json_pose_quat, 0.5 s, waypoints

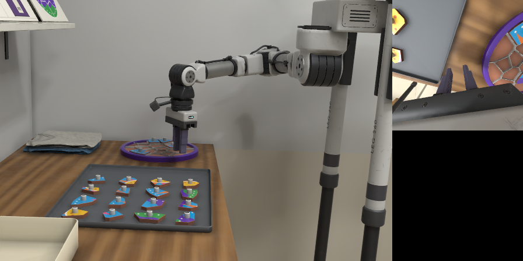R 594 -179 809, 1 -1 -100, 45 -90 1, 26. Base. Camera 730 1363 1184, -12 -97 -20, -99 11 4
{"arm": {"position": [0.594, -0.179, 0.809], "rotation": [0.004, 0.973, 0.229, 0.002], "gripper": 0.026}, "base": [0.000, 0.000, 0.000]}

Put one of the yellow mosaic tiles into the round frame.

{"arm": {"position": [0.580, -0.020, 0.796], "rotation": [-0.001, 0.925, 0.379, 0.000]}}
